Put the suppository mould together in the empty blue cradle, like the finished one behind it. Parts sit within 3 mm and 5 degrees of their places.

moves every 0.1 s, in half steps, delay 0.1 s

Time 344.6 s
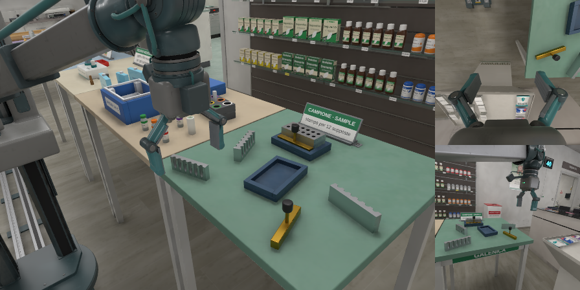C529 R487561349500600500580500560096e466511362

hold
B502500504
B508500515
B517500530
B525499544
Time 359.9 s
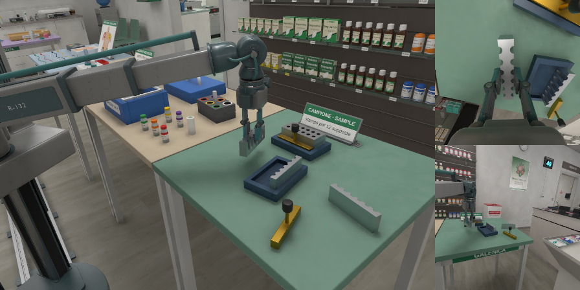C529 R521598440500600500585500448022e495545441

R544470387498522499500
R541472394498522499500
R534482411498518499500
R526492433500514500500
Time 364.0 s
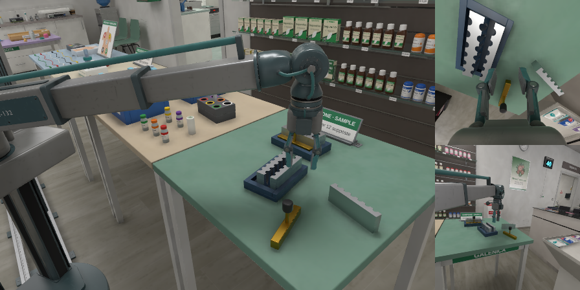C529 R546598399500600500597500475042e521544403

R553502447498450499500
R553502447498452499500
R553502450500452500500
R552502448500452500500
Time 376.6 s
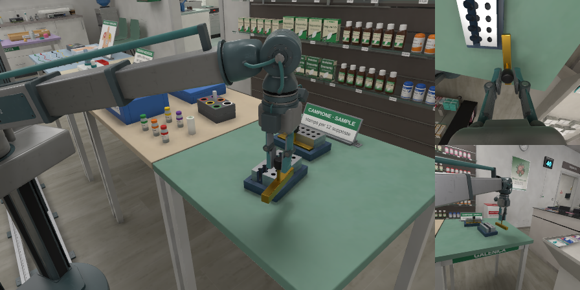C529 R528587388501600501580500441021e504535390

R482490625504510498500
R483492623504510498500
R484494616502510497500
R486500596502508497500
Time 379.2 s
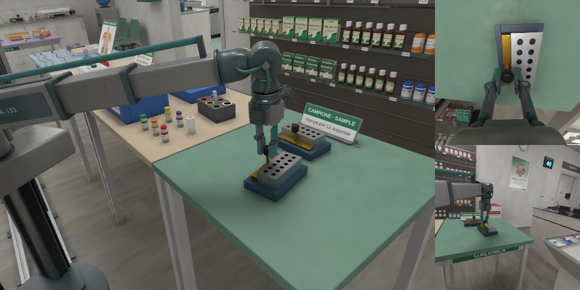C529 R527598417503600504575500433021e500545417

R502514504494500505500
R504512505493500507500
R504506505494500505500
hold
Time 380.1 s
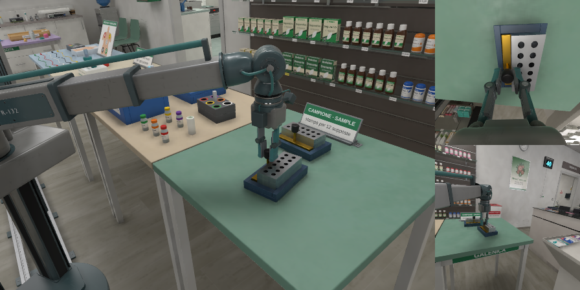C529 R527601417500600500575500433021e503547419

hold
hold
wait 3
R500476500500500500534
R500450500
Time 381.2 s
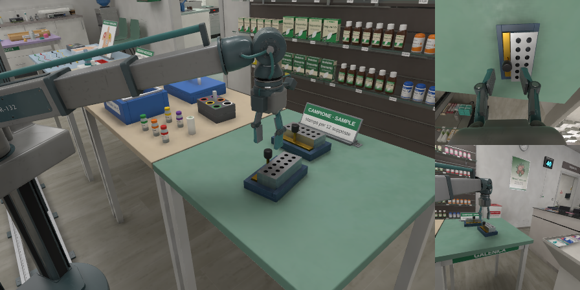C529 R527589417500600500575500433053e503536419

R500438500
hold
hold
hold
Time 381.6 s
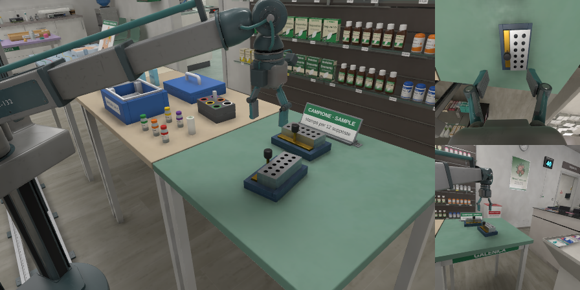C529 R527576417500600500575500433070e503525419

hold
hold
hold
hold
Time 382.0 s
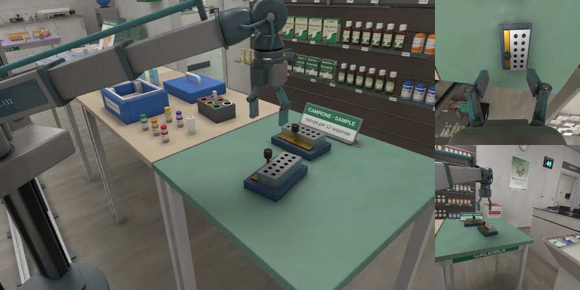C529 R527576417500600500575500433070e503525419

hold
hold
hold
hold
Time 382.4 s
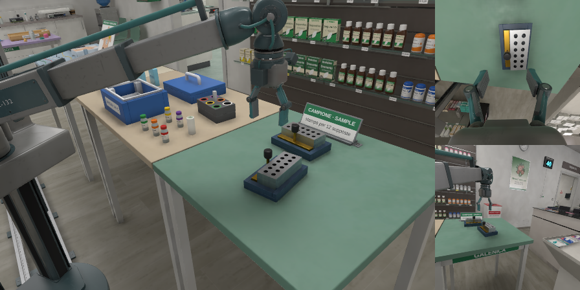C529 R527576417500600500575500433070e503525419

done
